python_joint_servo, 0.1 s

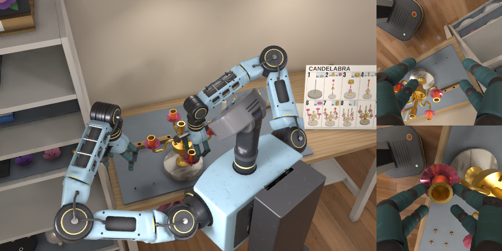R joints 134 29 -120 123 120 -67 85, 353 -75 217, 2 0 -100, 99 -13 2, 35, tips 18 -25 131, 19 26 131, -19 25 131, -19 -25 131. L joints 125 62 -90 115 -61 104 93, 383 221 359, 6 -9 -99, 81 58 0, 65, tips 18 40 131, 19 -41 131, -19 -40 131, -19 40 131. Torso joints 647. Base. Camera -411 583 1285, 57 -46 -68, -65 -76 -3
right.servo_j([2.345, 0.514, -2.089, 2.153, 2.090, -1.177, 1.491])
right.gripper.move(0.035)
right.move_thumb(0.018, -0.025, 0.131)
right.move_index(0.019, 0.026, 0.131)
right.move_middle(-0.019, 0.025, 0.131)
right.move_ring(-0.019, -0.025, 0.131)
left.servo_j([2.181, 1.082, -1.579, 2.002, -1.072, 1.811, 1.629])
left.gripper.move(0.065)
left.move_thumb(0.018, 0.040, 0.131)
left.move_index(0.019, -0.041, 0.131)
left.move_middle(-0.019, -0.040, 0.131)
left.move_ring(-0.019, 0.040, 0.131)
torso.move(0.647)
base.move(0.000, 0.000, 0.000)

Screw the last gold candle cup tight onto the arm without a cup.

right.servo_j([2.255, 0.533, -2.021, 2.111, 2.030, -1.248, 0.939])
right.move_index(0.019, 0.025, 0.131)
right.move_middle(-0.019, 0.025, 0.130)
right.move_ring(-0.019, -0.025, 0.130)
left.servo_j([2.181, 1.081, -1.579, 2.000, -1.072, 1.812, 1.629])
left.move_thumb(0.019, 0.041, 0.131)
